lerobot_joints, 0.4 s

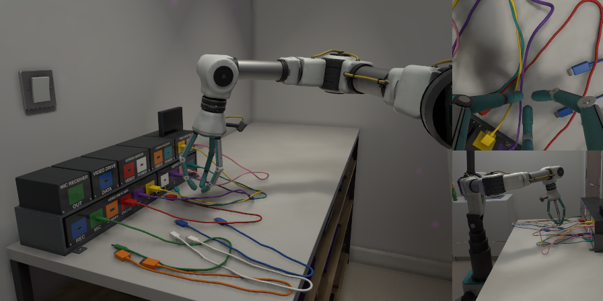R joints 106 56 -93 99 -93 85 126, 600 -246 69, 20 0 -98, -12 99 -3, 14, tips 0 -14 199, 12 7 200, -12 7 199. Torso joints 246. Base. Camera 199 549 393, 37 -89 -25, -93 -38 -1
{"j1.pos": 106.0, "j2.pos": 56.3, "j3.pos": -93.3, "j4.pos": 98.5, "j5.pos": -93.0, "j6.pos": 84.6, "j7.pos": 125.5, "grip.pos": 8, "thumb_x.pos": 0.0, "thumb_y.pos": -13.9, "thumb_z.pos": 199.4, "index_x.pos": 11.5, "index_y.pos": 6.7, "index_z.pos": 199.5, "middle_x.pos": -11.6, "middle_y.pos": 6.7, "middle_z.pos": 199.1, "t1.pos": 246.1, "forward.pos": 0.0, "left.pos": 0.0, "turn_left.pos": 0.0}

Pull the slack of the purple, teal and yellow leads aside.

{"j1.pos": 104.7, "j2.pos": 62.2, "j3.pos": -93.4, "j4.pos": 105.3, "j5.pos": -93.4, "j6.pos": 84.7, "j7.pos": 129.2, "grip.pos": 9, "thumb_x.pos": 0.0, "thumb_y.pos": -14.2, "thumb_z.pos": 199.6, "index_x.pos": 12.0, "index_y.pos": 6.8, "index_z.pos": 199.7, "middle_x.pos": -12.0, "middle_y.pos": 7.0, "middle_z.pos": 199.3, "t1.pos": 246.1, "forward.pos": 0.0, "left.pos": 0.0, "turn_left.pos": 0.0}
